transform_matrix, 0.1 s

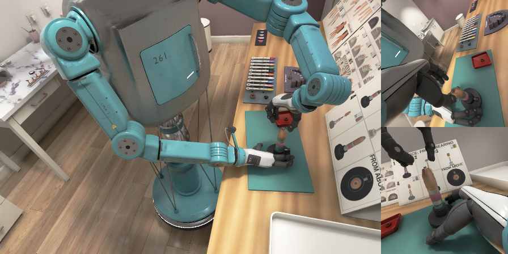R 441 121 27, 3 86 -51, 99 3 11, 96, tips 16 -10 124, 21 107 124, 5 106 126. L 445 129 168, 0 0 -100, 98 -20 0, 43, tips 16 -17 124, 24 -75 125, 6 -75 125. Base. Camera 663 -383 719, -56 42 -71, 70 70 -14
right matrix: -0.108 0.994 0.028 0.441 0.511 0.031 0.859 0.121 0.852 0.107 -0.512 0.027; gripper: 0.096; thumb: 0.016 -0.010 0.124; index: 0.021 0.107 0.124; middle: 0.005 0.106 0.126
left matrix: 0.196 0.981 0.002 0.445 0.981 -0.196 -0.005 0.129 -0.004 0.003 -1.000 0.168; gripper: 0.043; thumb: 0.016 -0.017 0.124; index: 0.024 -0.075 0.125; middle: 0.006 -0.075 0.125
base: 0.000 0.000 0.000

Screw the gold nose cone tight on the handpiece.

right matrix: -0.109 0.994 0.028 0.444 0.511 0.032 0.859 0.106 0.853 0.109 -0.511 0.045; thumb: 0.015 -0.014 0.123; index: 0.021 0.106 0.124; middle: 0.005 0.107 0.125
left matrix: 0.195 0.981 -0.004 0.418 0.981 -0.195 -0.005 0.136 -0.006 -0.003 -1.000 0.202; gripper: 0.041; thumb: 0.015 -0.019 0.124
